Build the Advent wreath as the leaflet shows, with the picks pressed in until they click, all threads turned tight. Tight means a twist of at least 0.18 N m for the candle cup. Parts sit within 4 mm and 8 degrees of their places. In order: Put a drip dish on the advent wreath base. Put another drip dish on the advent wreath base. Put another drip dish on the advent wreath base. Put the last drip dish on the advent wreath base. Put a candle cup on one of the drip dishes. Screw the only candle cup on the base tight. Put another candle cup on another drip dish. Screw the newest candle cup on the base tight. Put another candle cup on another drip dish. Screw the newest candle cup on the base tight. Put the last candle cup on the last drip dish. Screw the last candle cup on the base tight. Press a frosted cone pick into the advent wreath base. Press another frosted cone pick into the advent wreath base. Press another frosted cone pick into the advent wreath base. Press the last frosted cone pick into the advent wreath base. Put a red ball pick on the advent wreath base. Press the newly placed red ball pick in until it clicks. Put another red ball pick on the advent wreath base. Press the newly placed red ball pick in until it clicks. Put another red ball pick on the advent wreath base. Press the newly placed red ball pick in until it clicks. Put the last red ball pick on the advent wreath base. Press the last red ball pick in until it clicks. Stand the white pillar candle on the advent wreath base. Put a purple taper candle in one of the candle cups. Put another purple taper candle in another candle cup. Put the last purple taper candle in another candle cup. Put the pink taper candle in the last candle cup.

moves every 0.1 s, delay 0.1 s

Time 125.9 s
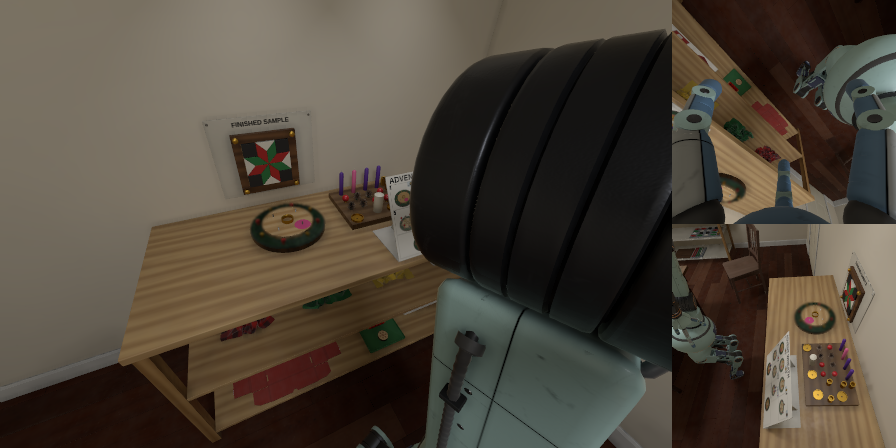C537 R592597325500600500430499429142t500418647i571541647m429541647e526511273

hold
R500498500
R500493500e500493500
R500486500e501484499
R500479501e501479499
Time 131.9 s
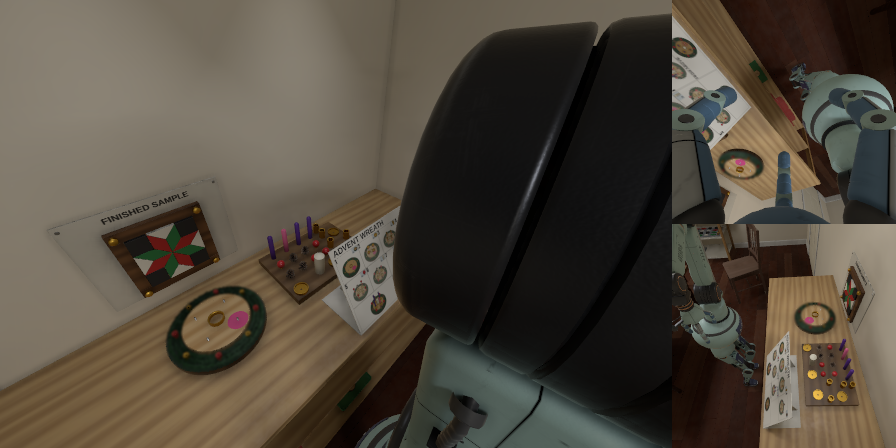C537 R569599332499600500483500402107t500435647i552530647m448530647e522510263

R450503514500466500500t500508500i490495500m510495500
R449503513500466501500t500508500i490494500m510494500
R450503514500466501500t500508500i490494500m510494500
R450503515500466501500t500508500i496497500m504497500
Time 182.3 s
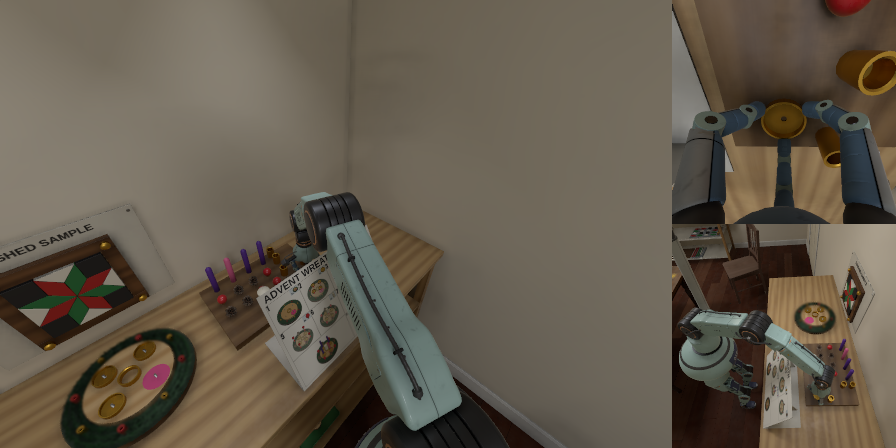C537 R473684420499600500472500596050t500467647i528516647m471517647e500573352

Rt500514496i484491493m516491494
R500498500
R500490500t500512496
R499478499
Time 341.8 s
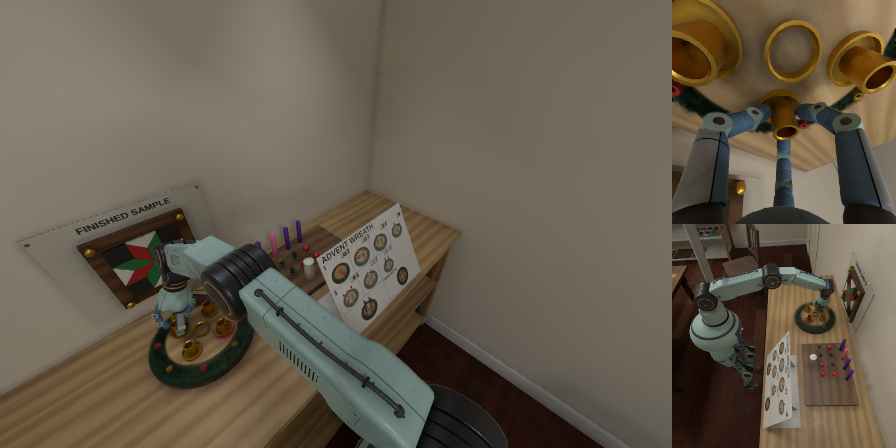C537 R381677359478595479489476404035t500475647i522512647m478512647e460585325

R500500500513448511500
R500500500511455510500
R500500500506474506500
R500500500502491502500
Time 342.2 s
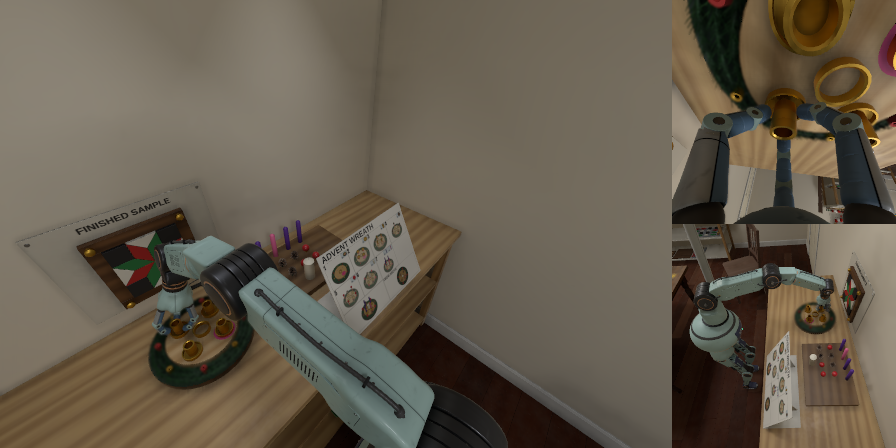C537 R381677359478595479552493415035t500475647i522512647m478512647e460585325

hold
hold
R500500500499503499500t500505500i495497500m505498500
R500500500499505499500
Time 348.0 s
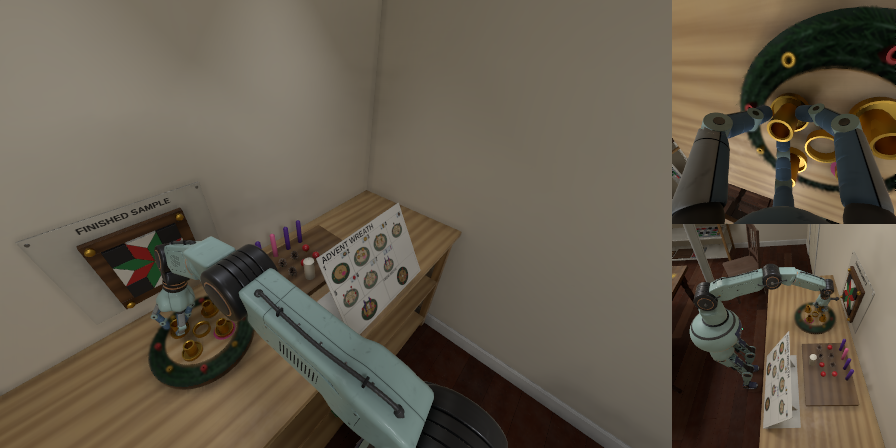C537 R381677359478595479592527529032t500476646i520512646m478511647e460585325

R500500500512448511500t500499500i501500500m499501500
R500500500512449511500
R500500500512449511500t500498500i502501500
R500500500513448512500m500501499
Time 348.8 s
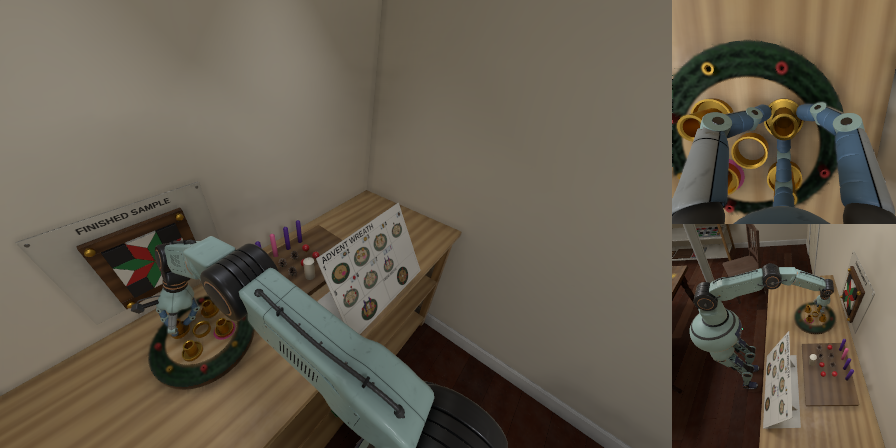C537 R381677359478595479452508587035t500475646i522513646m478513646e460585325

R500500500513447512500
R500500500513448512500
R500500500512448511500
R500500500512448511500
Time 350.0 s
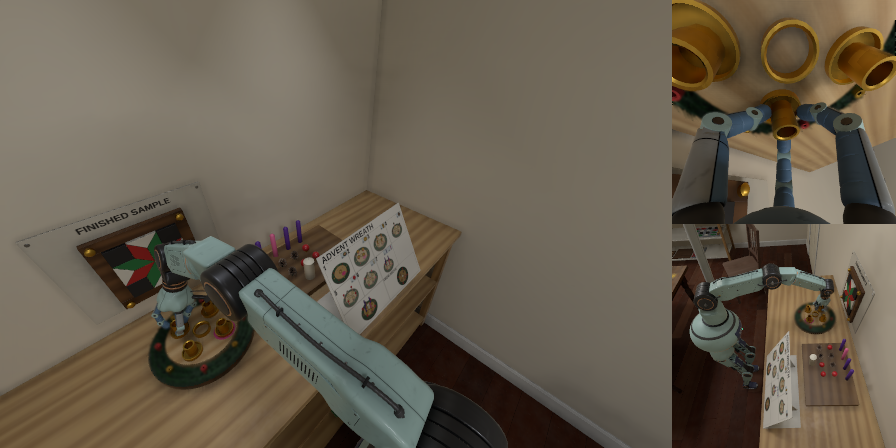C537 R381677359479595479475474407035t500475646i522513646m478513646e460585325

R500500500512449511500
R500500500512451510500
R500500500507469507500
hold
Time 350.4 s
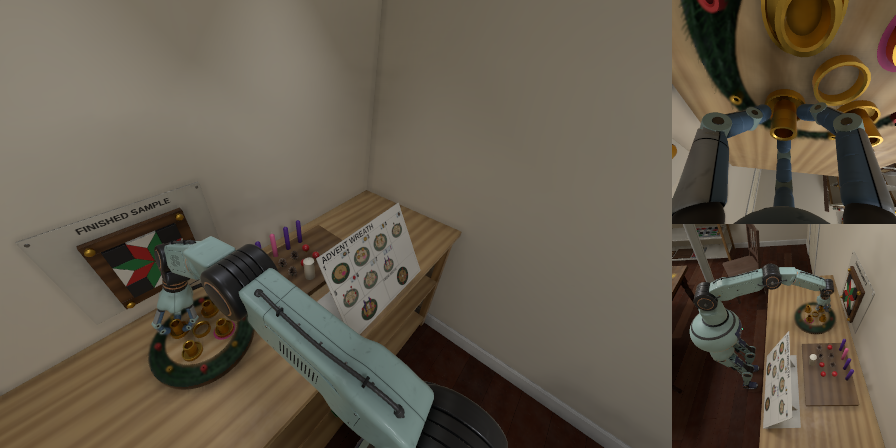C537 R381677359478595479550492414035t500475646i522513646m478513646e460585325

hold
hold
R500500500500502499500t500504500i496498500m504498500
R500500500499505499500
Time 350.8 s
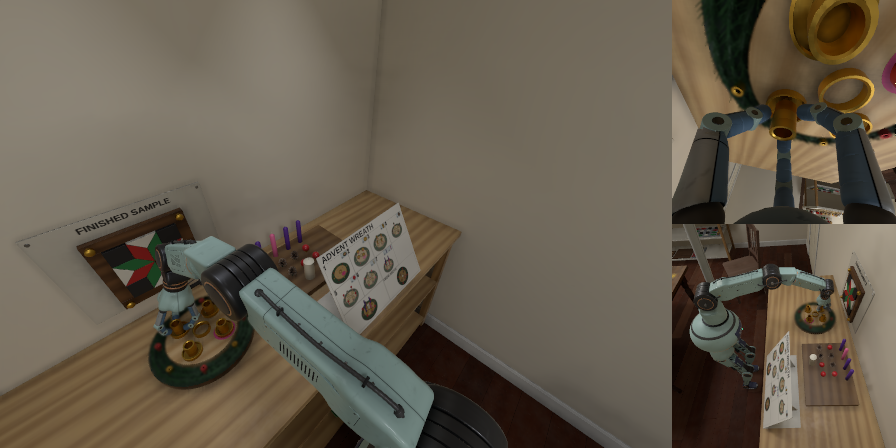C537 R381677359478595478558495419035t500475646i522513646m478513646e460585325

R500500499498509498500i496498500
R500500500497513497500t500504500i496498500m504498500
R500500500495521495500t500499500i500499500
R500500499493530494500t500499500i499500499m500499500
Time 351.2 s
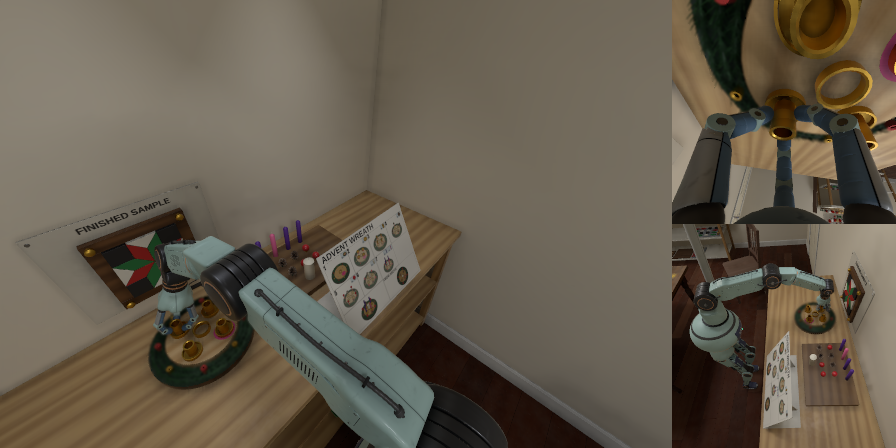C537 R381677359478595479547491412028t500478646i519511647m481511646e460585325

R500500499491540492500t500503498i493497497m505496497
R500500500489546490500t500508497i489494495m509494495
R500501500488549489500t500512495i486492493m513492493
R500500500488550489500t500511496i488493494
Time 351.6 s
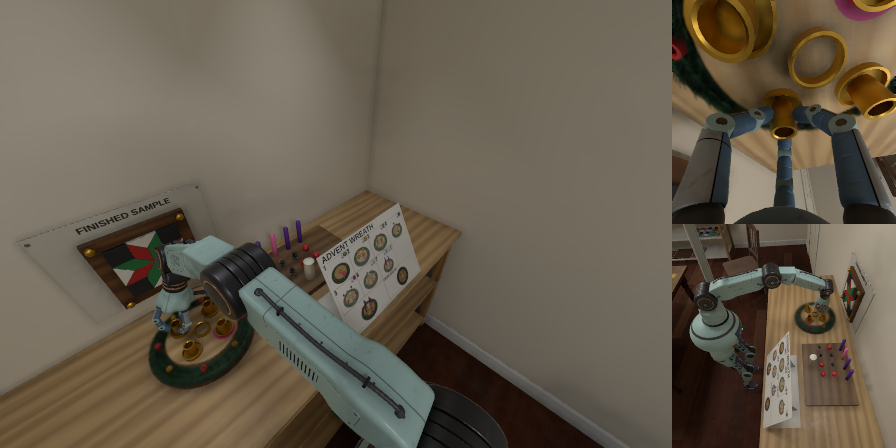C537 R381677359478595479491476403025t500478646i517509646m483511646e460585325

R500500499488550489500t500507498i492495496m507493496
R500500499488550489500t500507498i490494496m508492496
R500500499488549489500t500509497i488493494m509491495
R500501499488549489500t500510496i487492493m510491494
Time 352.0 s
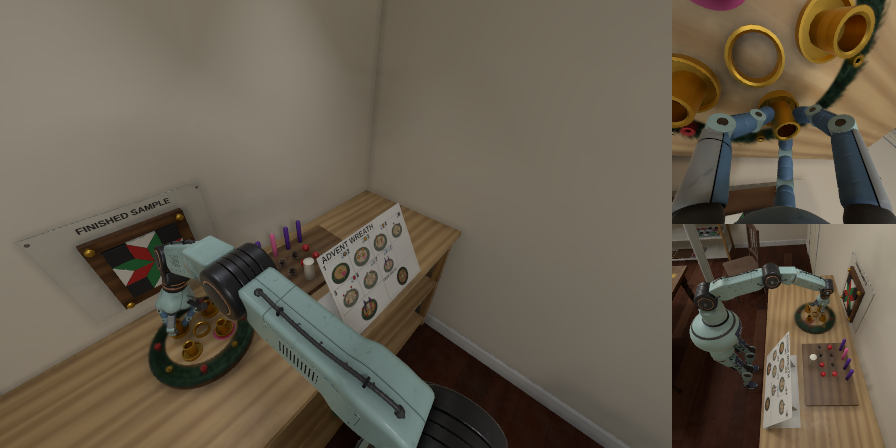C537 R381677359478595480425470441024t500479646i517510646m484512646e460584324

R500501499487550489500m510491495
R500500498487549490500
R500500498488550490500m508491496
R500500498488550489500
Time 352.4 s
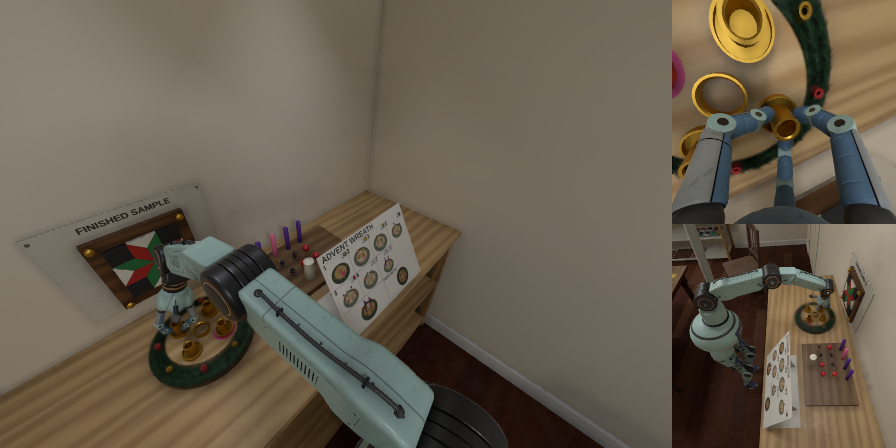C537 R381677359478595479403481513023t500479646i516510646m485511645e460585324

R500500498487549489500
R500500499487550489500
R500500498488550489500
R500501498488550489500
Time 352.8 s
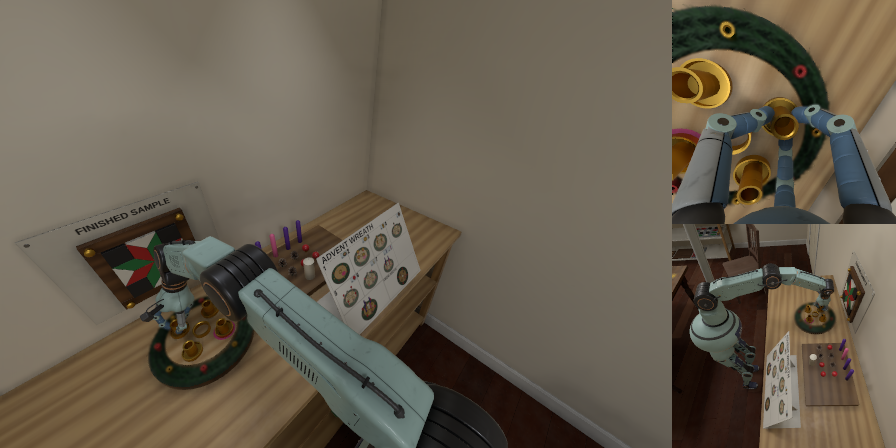C537 R381677359478595479444505583023t500479646i516509646m485511644e460585324

R499501498487550490500
R499501498487551490500t500511495m506490497
R499501497487550490500
R499502498487550490500
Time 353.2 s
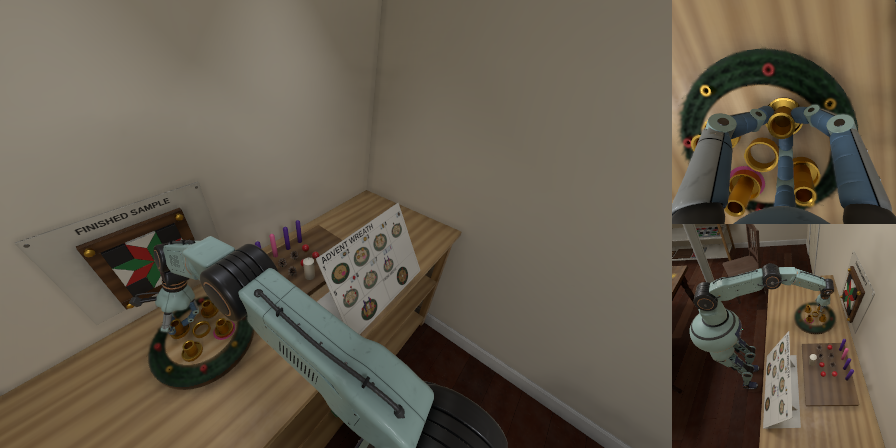C537 R381677359478596480518524595023t500479646i515509645m485512645e460585324

R499502498487549490500i490493494m506488496
R499502498487550489500
R499502498487550489500
R498501497488549490500i493493497
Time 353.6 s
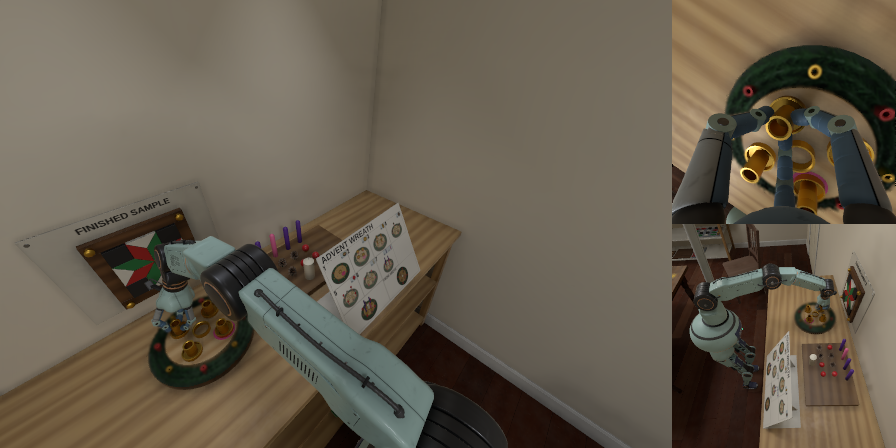C537 R381677359479595479581529551022t500479646i514509643m483511646e460586325

R498502497488550490500
R498502497487550489500
R498502498487549489500
R498502498489546490500
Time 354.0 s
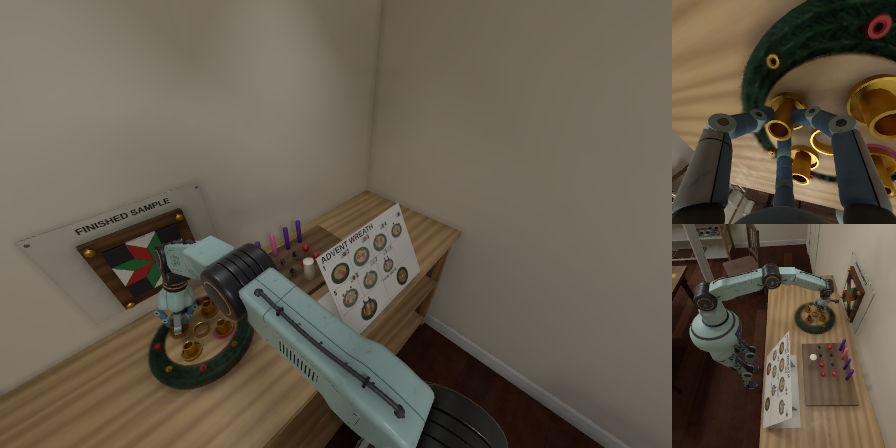C537 R381677359478595479597519487023t500479646i515509644m483511646e460585325

R498502498493530494500t500511495m510489494
hold
hold
hold
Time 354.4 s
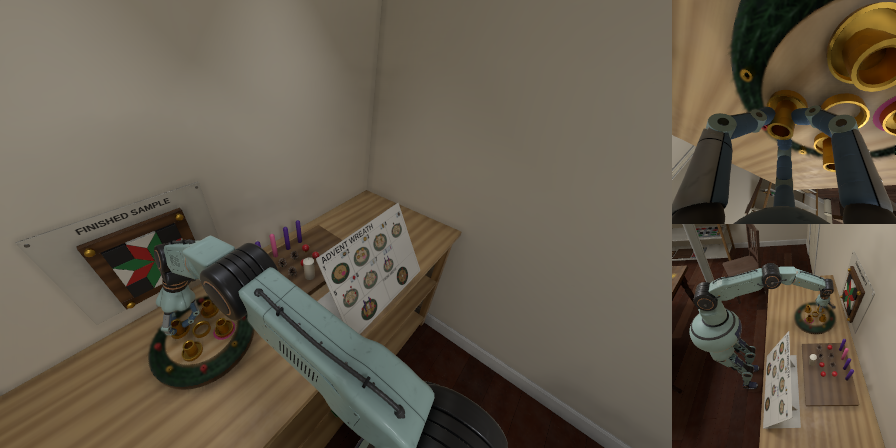C537 R381677359478595480583507445023t500480645i515510644m483511646e460585325

R499501500500500500500
hold
R499501500
hold
R500500500500500500500t500510496i493492497m511489493
hold
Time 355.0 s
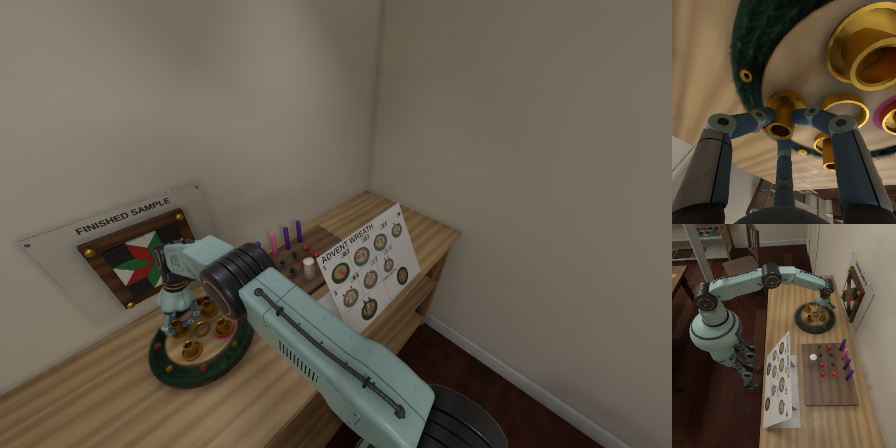C537 R381677359479596480583507444023t500480645i515510644m482511647e460584324

hold
hold
R498502500499497501500t500508497i495495498m508492496
R497503499500494502500t500502499i499498499m502498499
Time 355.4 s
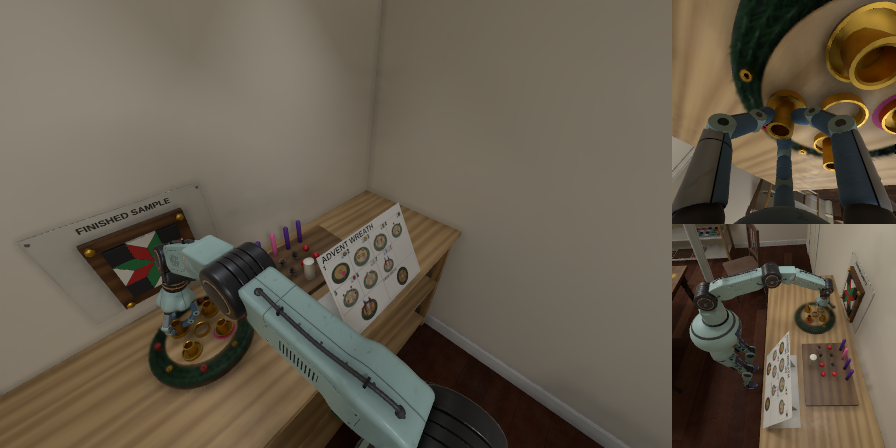C537 R381677359479596480583507445023t500480646i515509645m482510647e460584324

R498503499501490503500t500498500i501500500m499501500
R498503499503484504500t500496500i503501500m497502500
R498502499507470507500
R499501500510456510500m498501500
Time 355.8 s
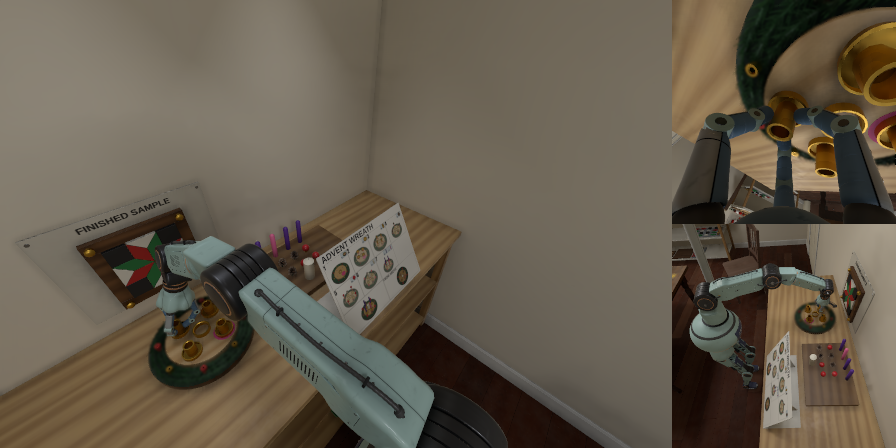C537 R381677359478595479592513463029t500477646i517513645m481512647e460585325

R499500500512448511500t500501500i500498500
R500500500512448511500t500501500
R500500500512448511500i499498500
R500500500512448512500
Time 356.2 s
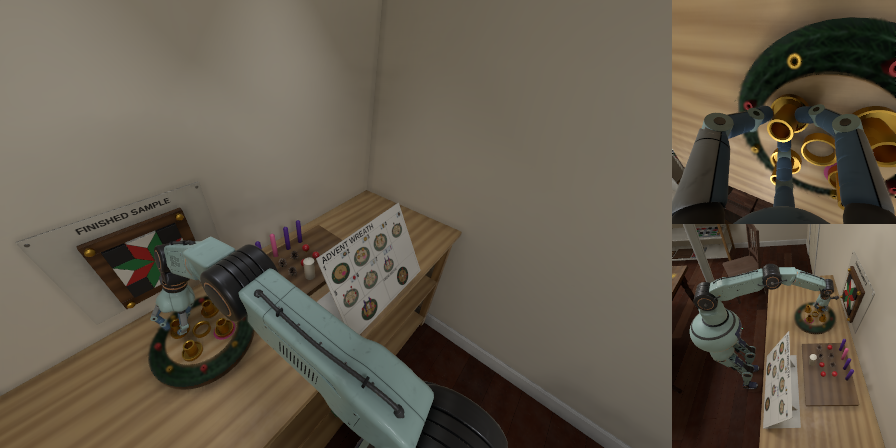C537 R381677359478595479583529547030t500477646i519512645m479512647e460586325

R500500499512448512500
R500500500512448511500
R500500500513447511500
R500500500512448511500
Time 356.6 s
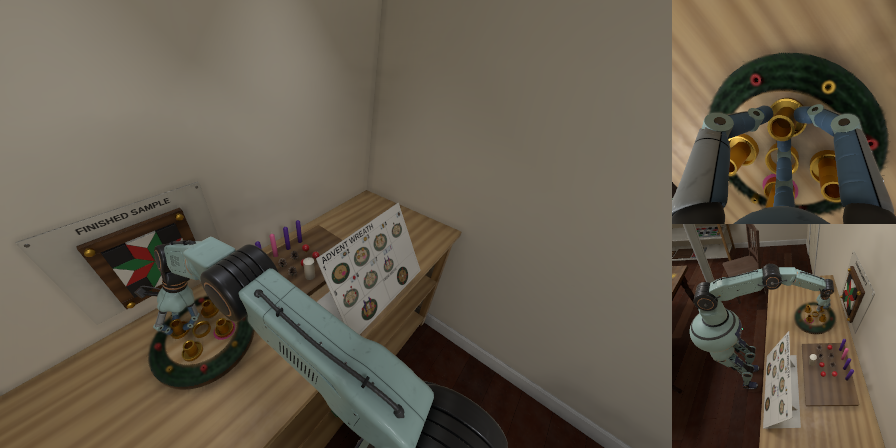C537 R381677359478595479519525595030t500477646i518511645m479512647e460585325

R500500500512448511500
R500500500512448512500
R500500500512448512500
R501500500512448511500i500500499
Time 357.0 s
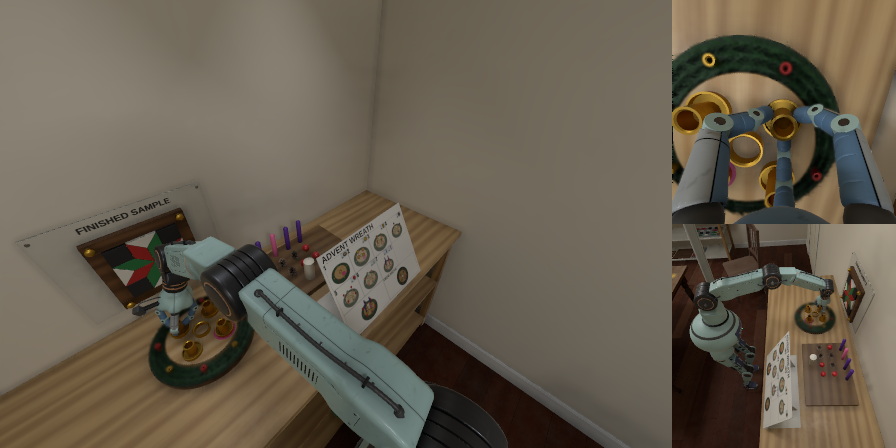C537 R381677359478595479451508587030t500477646i518511645m479512647e460585325

R500500500512448511500
R500500500512448511500
R500501500512448511500
R500500500512448511500
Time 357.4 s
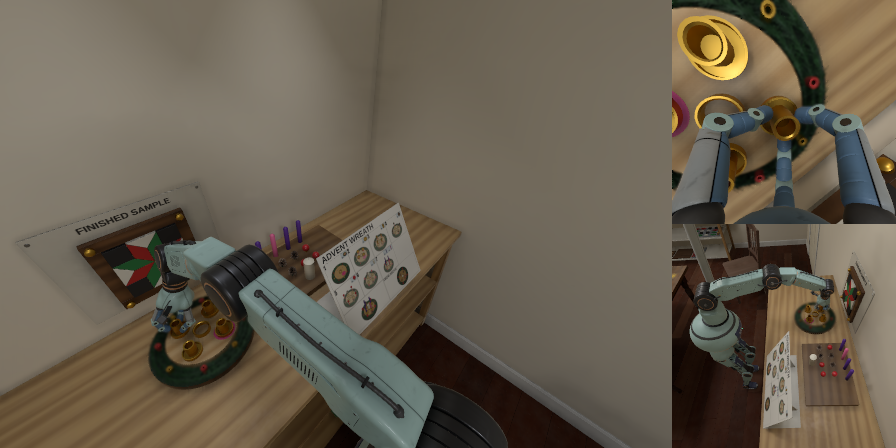C537 R381677359479595478403482517031t500477646i519512645m479512647e460586325

R500500500513448512500
R500500500512449512500i499499500
R500500500512449511500
R500500500512448511500
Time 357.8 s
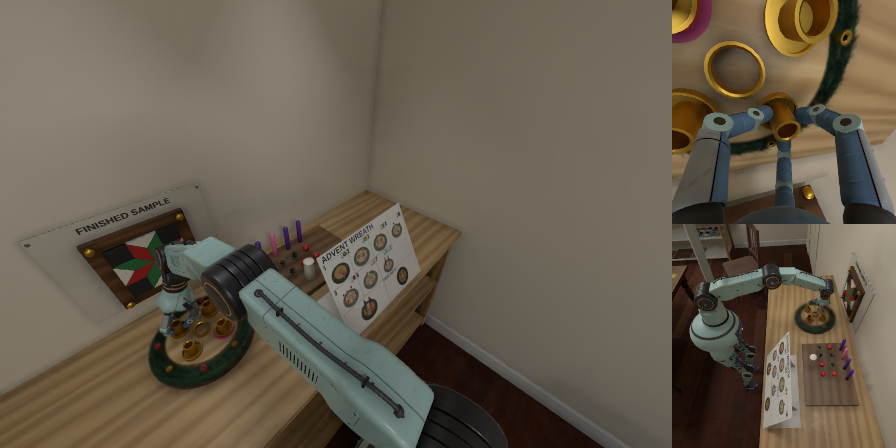C537 R381677359478595479419470450031t500477646i519512645m479512647e460586325

R500500500512448511500
R500500500512449511500i499498500
R500500500513449512500
R500500500513448512500
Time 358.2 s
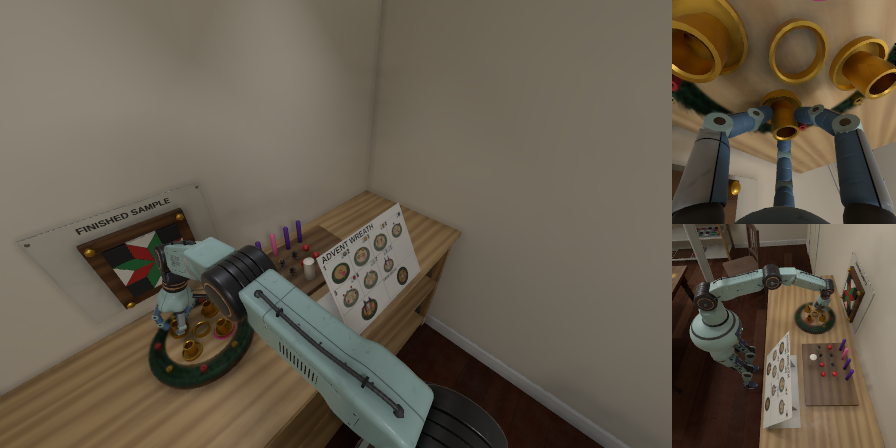C537 R381677359478595479484475404030t500477646i518511645m479512647e460586325

R500500500512448511500
R500500500511452510500
R500500501507470507500
hold
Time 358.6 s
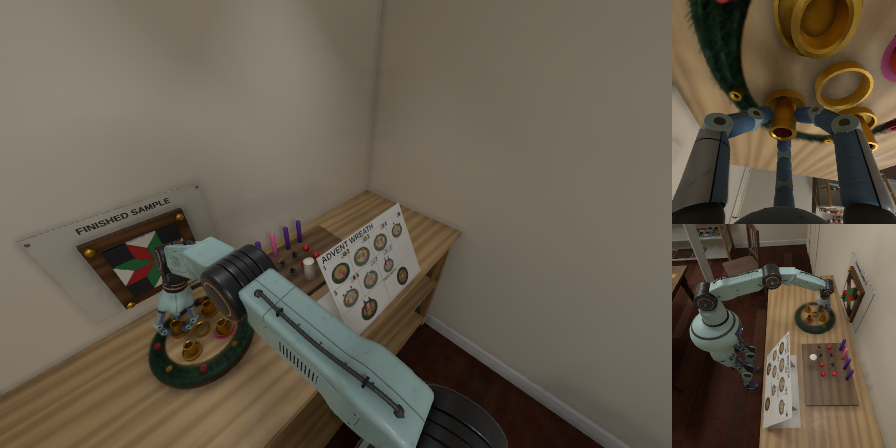C537 R381677359478595479555494417030t500477646i518512645m479512647e460586325

Ri498498499
R500500499500500500500
hold
R499500500
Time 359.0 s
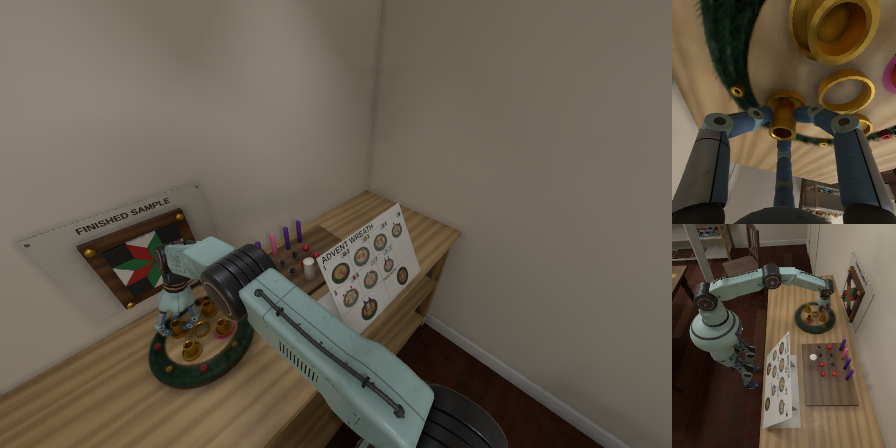C537 R381677359478595479558495419030t500477646i518511645m479512647e460585325

Ri498499499
hold
Rt500503501i502501501m505497500
R500500500500502499500
R500500500499505499500t500503501i503501502
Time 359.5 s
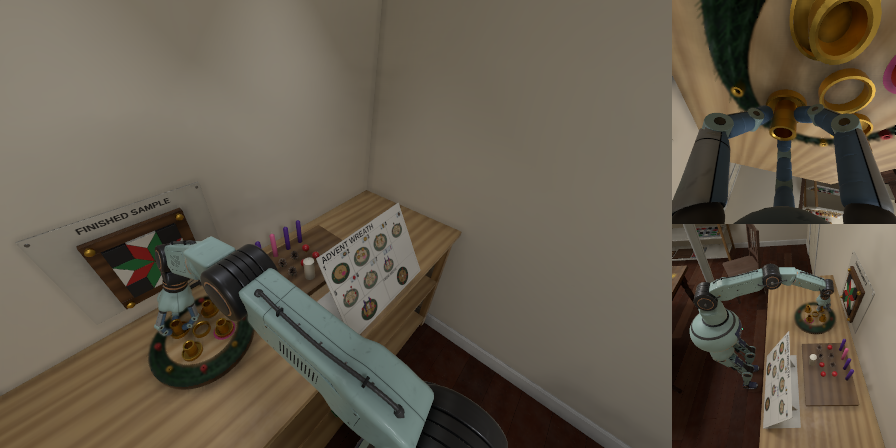C537 R381677359478595479558495419029t500477646i519511645m480512647e460585325

R500501500498508498500t500501500i501501501m501499500
R500501500497512497500t500504498i496498499m505497497
R500501499495521495500t500507496i491495496m509494495
R501500499493531493500t500508497i490494496m510493495
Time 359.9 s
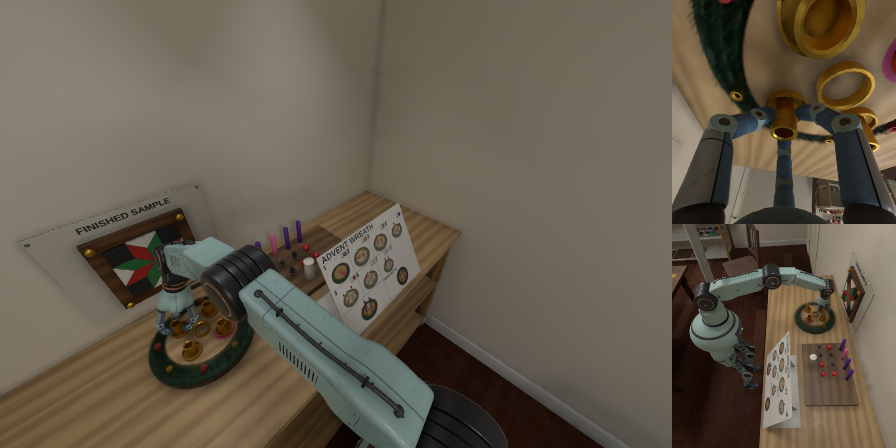C537 R381677359478595479548491412027t500479647i521512647m483511647e460586325

R501500500490540492500t500507497i491496496m508494496
R501500500489546490500t500508497m509493495
R501500499488550489500t500509497i490496496m510492495
R500500498488550489500t500510496i489495495m512491493
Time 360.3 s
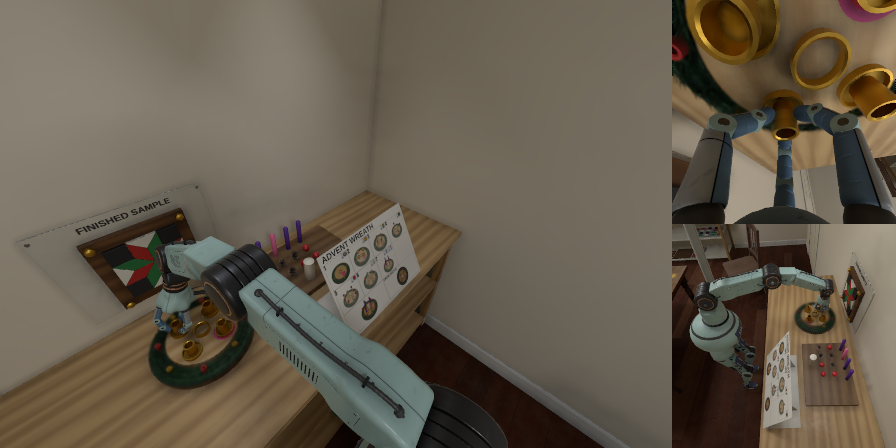C537 R381677359478595479482475405025t500480646i519510646m484511646e460585325

R500500498488549489500m512490493
R500501498487550489500
R499501498488549490500i489496495
R499501498488550489500
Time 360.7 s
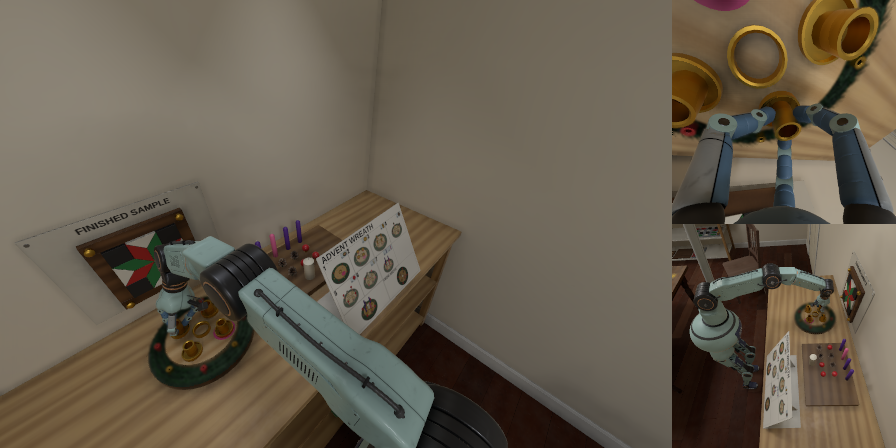C537 R381677359478595479420470449024t500480646i519510646m484510646e460585324

R499501498487550489500
R499501498487550490500
R499501498488550490500i488497495m510490495
R498500498488550489500
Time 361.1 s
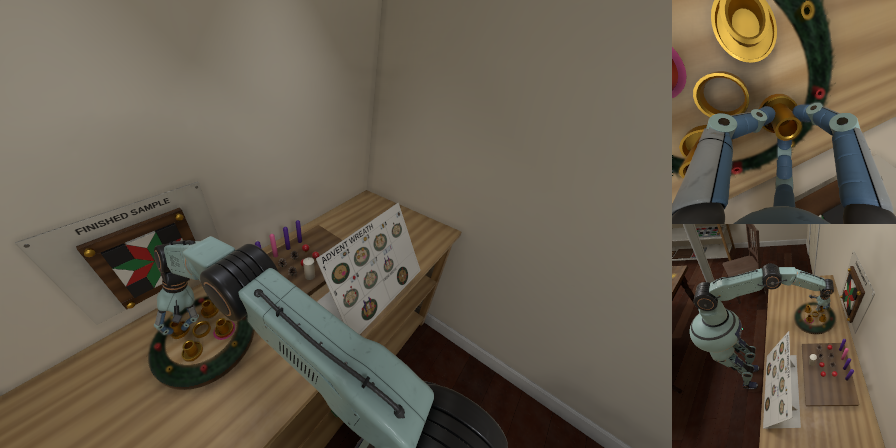C537 R381677359478595479403481513024t500480646i519509646m485510645e460585324

R498501498487550489500
R498501498487550490500
R498501498487550490500t500511495i488499495m509491496
R498502498487550489500
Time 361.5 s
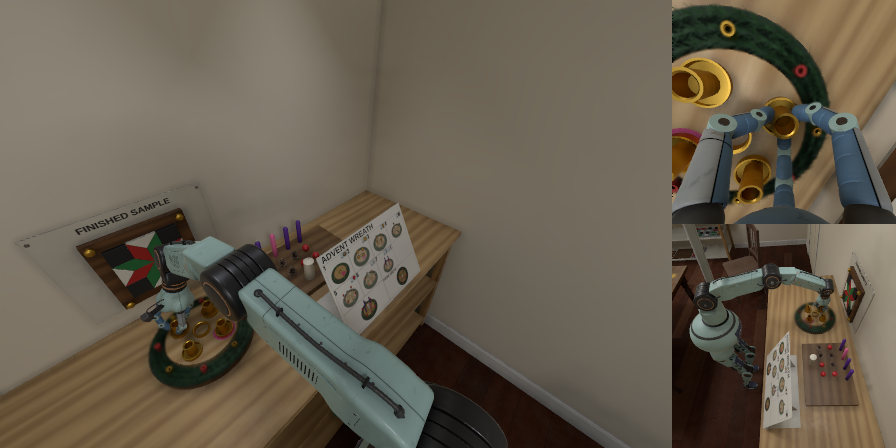C537 R381677359478595480437502578024t500479646i519508646m484509645e460585324

R498503498487549489500t500512495i488500495m509490495
R498503498487550490500
R498503498487550490500i490500496m509488495
R499503499487550490500
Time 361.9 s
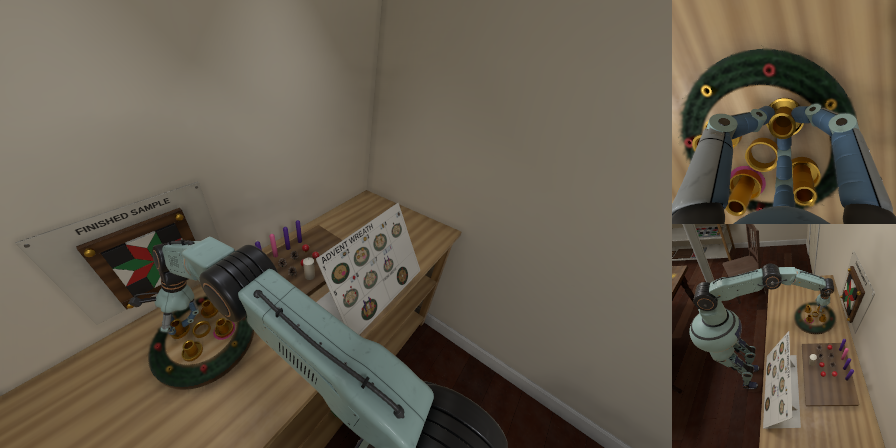C537 R381677359479596480508522597023t500479647i517509645m483510645e460585324

R499504499487550490500i491500497m508485494
R499503499488550490500
R499503499488551490500
R499503499488550490500i493500498m510486494
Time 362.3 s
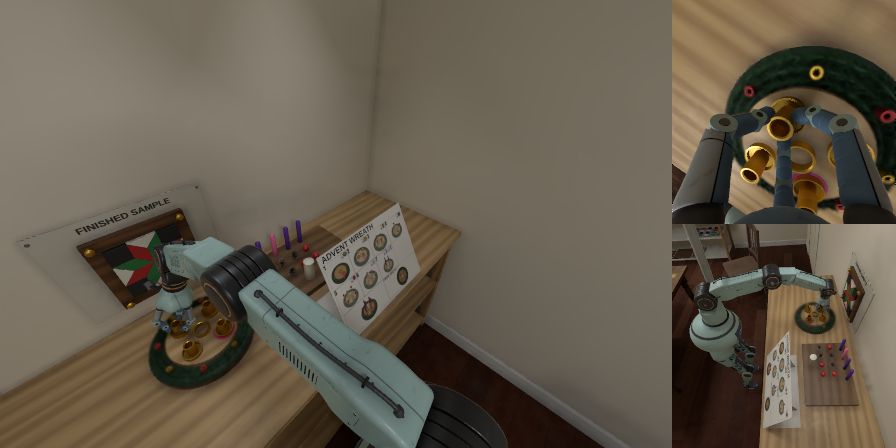C537 R381677359479595479574530560023t500480647i516509644m482510646e460586325

R499502499487550489500
R499500500500500500500
Rt500511495i491504499m510484493
hold
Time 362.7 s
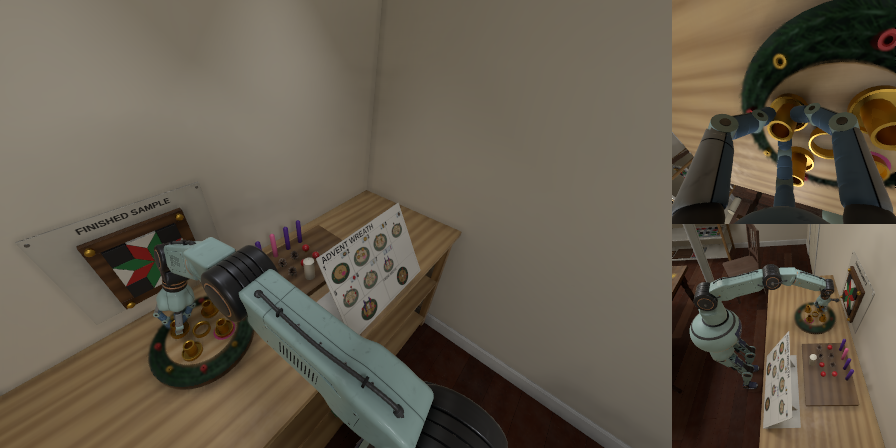C537 R381677359479595479595525517023t500481646i517508644m482511647e460586325

R500501499i494501499
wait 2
Rt499517491i486496494m523482485
Rt499522487i480492490m529479479
R500501499499504499500t499522487m529479478
R500501499497511498500t499522487m530479478
